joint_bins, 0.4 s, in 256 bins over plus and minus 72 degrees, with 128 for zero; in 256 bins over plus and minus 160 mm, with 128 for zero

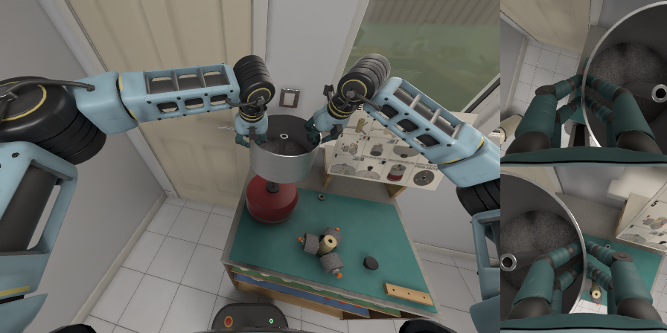R joints 81 49 -62 103 -111 95 -44, 563 -220 1221, 42 2 -91, 4 -100 -1, 0, tips 18 -7 129, 19 6 130, -19 7 130, -19 -5 130. L joints 109 13 -96 85 -96 83 -14, 550 -12 1223, 42 3 -91, 5 -100 -1, 0, tips 19 7 130, 19 -6 131, -19 -6 131, -19 7 130. Torso joints 843. Base. Camera 137 -8 1543, 68 0 -73, -1 -100 -1

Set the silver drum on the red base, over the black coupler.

128 129 128 129 128 128 128 0 128 128 128 128 128 128 128 128 128 128 128 128 128 127 128 128 128 128 129 1 128 128 128 128 128 128 128 128 128 128 128 128 128 128 128 128
